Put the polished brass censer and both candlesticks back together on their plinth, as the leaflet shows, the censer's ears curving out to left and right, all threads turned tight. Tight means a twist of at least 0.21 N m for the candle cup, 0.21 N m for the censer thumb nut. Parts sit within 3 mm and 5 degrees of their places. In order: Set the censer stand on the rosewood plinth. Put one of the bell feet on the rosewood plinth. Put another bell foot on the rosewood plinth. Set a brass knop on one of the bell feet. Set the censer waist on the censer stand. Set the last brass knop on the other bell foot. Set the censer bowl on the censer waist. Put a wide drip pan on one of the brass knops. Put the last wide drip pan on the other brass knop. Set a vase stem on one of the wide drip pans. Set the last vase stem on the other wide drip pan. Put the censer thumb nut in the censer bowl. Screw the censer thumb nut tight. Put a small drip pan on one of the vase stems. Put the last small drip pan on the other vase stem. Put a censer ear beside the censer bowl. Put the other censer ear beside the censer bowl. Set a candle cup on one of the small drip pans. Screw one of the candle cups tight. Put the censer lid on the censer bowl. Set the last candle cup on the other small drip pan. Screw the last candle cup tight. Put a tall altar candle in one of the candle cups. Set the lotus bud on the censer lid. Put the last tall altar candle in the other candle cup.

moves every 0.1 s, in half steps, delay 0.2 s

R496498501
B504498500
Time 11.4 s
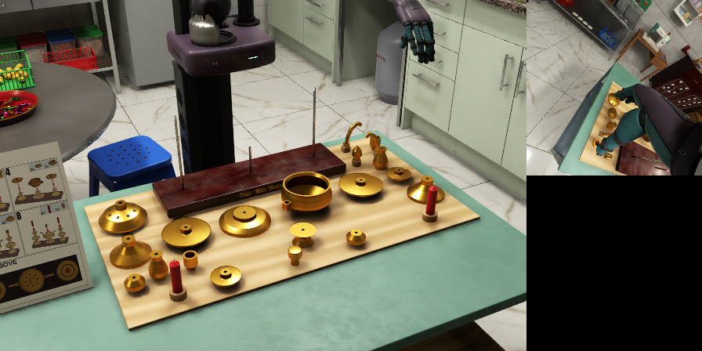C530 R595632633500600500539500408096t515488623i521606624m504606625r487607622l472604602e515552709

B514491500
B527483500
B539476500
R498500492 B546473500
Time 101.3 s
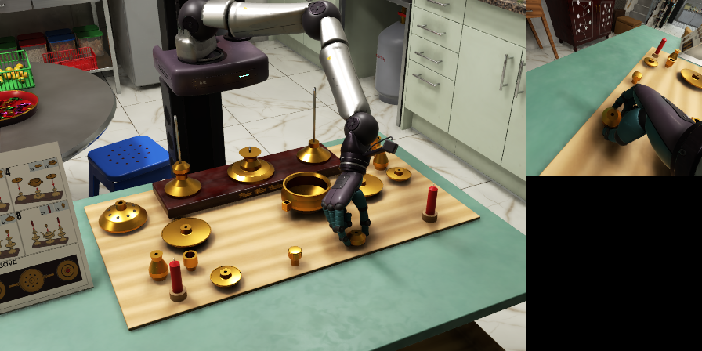C530 R545696521527591467423500437024t515519624i515572625m506544574r490540566l478539560e534611635

Ri500496499
Rt501508498i501489498m500500497r500501498l501500498
Rt501513497i501484497r500500497
Rm500500497l501500497e495490491
Rt501514497m500500497r500500497e489474480
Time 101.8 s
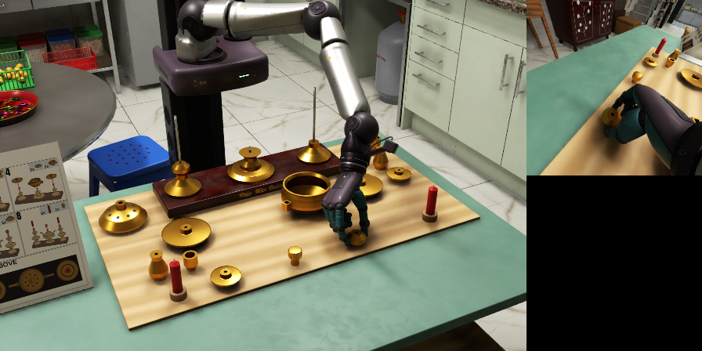C530 R545696521527591467423500437021t515521624i515571625m506544573r490540565l479539559e534611635

Ri502486497m500500497r500500497l501500498e483460473
Rm500500497l500500498e480460466
Rm500500497r500500497l500500498e478462466
Re477466468
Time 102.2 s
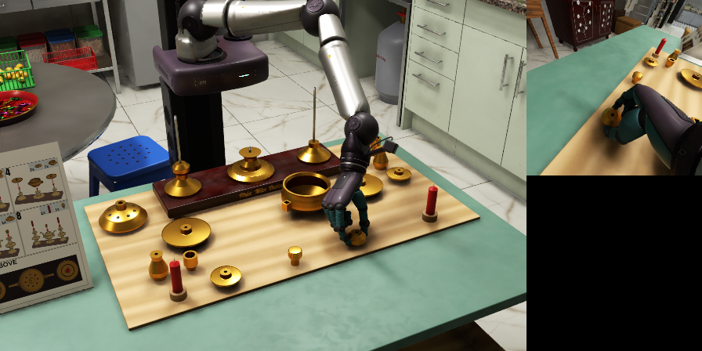C530 R545696521527591467423500437021t515522624i515570625m506544569r490540561l479539556e531605631

Rm500500497r500501497l500501498e477470468
Re474470465
Rm500500497l500501498e470470462
Rr499501498l500501498e468472462
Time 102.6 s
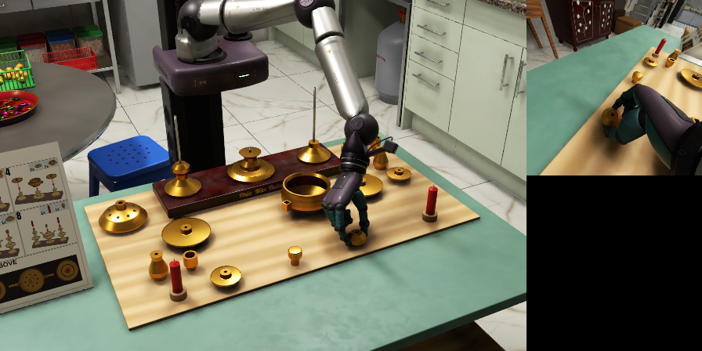C530 R545696521526591467423500437021t515522624i516570625m506544566r490540558l479540554e527599625

R497488504e471468470
R496466509m500501499
R493444529500498500500r500502499l500501499
R486432558
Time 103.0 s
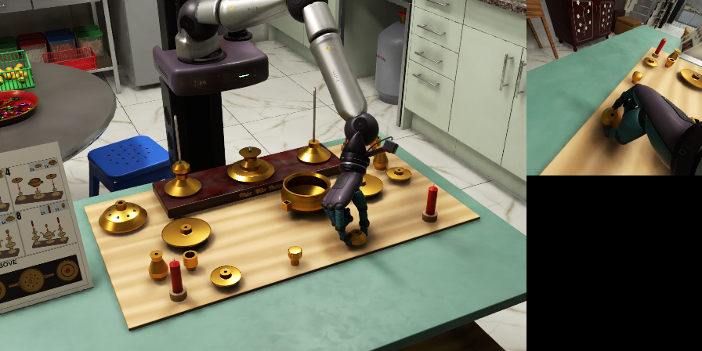C530 R545695521527591467423500437021t515522624i516570625m506544564r490541556l478541551e522593620

R481428586500498500500
R478426602500498498500
R475424605
R475422605500498500500e479412586
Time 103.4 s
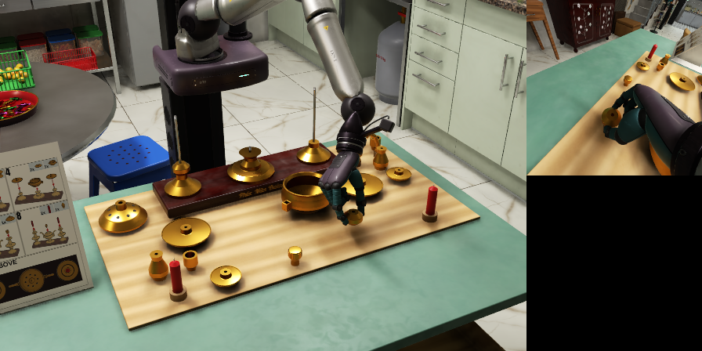C530 R543684532527591467423500436021t515522624i516570625m506545563r490543556l478542551e522578632

R476422603
R478422604
R478420602502498500500
R478420602
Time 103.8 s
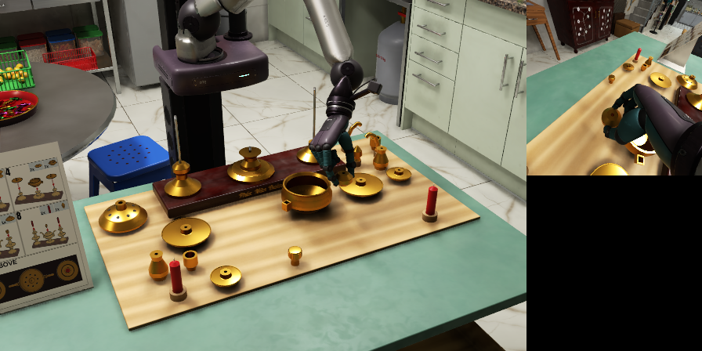C530 R539670550528590467424500435021t515522624i516570625m506545563r490543556l478542551e518562648

R476420601500498500500
R476420601500498500500
R476420601
R478420602500498502500e401434556
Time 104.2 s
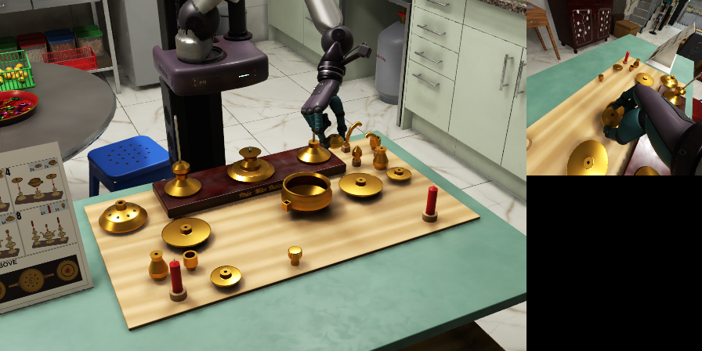C530 R535656569528590468425500434021t515522624i516570625m506545563r490543556l478542551e506548663

R478420602
R478420602500498500500
R478428602
R478446604502498500500
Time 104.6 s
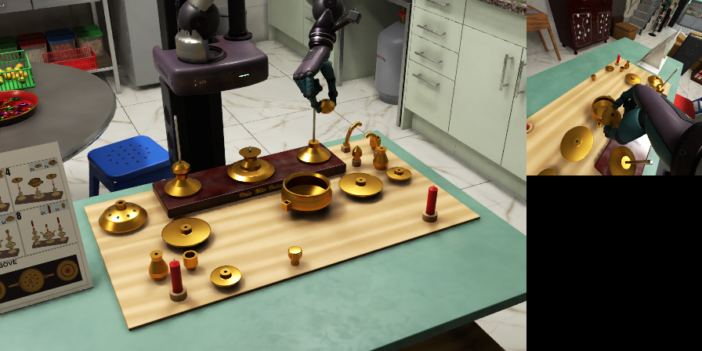C530 R532642587529590468426500433021t515522624i516570625m506545563r490543556l478542551e487537672

R480474590
R485508560
R492524531
hold
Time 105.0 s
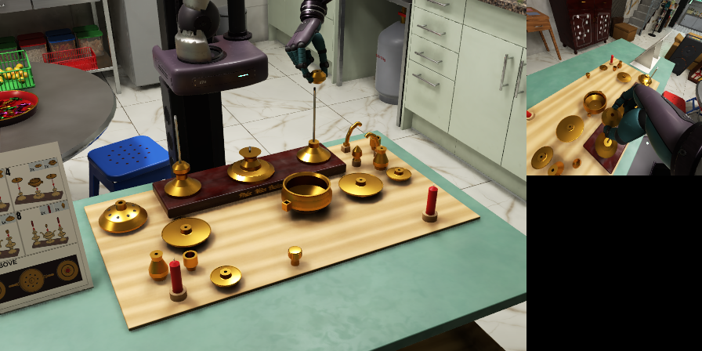C530 R528634603529591469427500432021t515522624i516570625m506545563r490543556l478542551e473533674

R497508504
hold
hold
hold
